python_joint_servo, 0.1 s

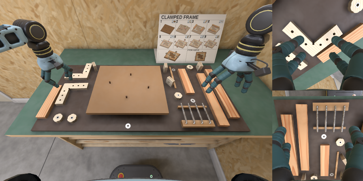R joints 127 68 -118 104 111 -103 -56, 404 -337 196, -21 0 -98, 0 100 0, 112, tips 19 -66 131, 19 66 131, -19 66 131, -19 -66 131. L joints 117 55 -124 83 109 -87 -17, 504 359 130, -10 -1 -99, -77 63 8, 49, tips 19 33 131, 19 -32 131, -19 -32 131, -19 32 131. Torso joints 685. Base. Head 0 52. Camera 129 0 528, 61 0 -79, 0 -100 0
right.servo_j([2.221, 1.184, -2.068, 1.819, 1.940, -1.799, -0.973])
right.gripper.move(0.112)
right.move_thumb(0.019, -0.066, 0.131)
right.move_index(0.019, 0.066, 0.131)
right.move_middle(-0.019, 0.066, 0.131)
right.move_ring(-0.019, -0.066, 0.131)
left.servo_j([2.040, 0.965, -2.157, 1.447, 1.900, -1.512, -0.305])
left.gripper.move(0.049)
left.move_thumb(0.019, 0.033, 0.131)
left.move_index(0.019, -0.032, 0.131)
left.move_middle(-0.019, -0.032, 0.131)
left.move_ring(-0.019, 0.032, 0.131)
torso.move(0.685)
base.move(0.000, 0.000, 0.000)
head.move(-0.001, 0.907)

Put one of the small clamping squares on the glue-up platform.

right.servo_j([2.220, 1.184, -2.069, 1.819, 1.940, -1.798, -0.974])
left.servo_j([1.970, 0.899, -2.157, 1.331, 1.897, -1.434, -0.103])
left.gripper.move(0.051)
left.move_thumb(0.019, 0.035, 0.131)
left.move_index(0.019, -0.035, 0.131)
left.move_middle(-0.019, -0.035, 0.131)
left.move_ring(-0.019, 0.035, 0.131)
head.move(0.001, 0.908)
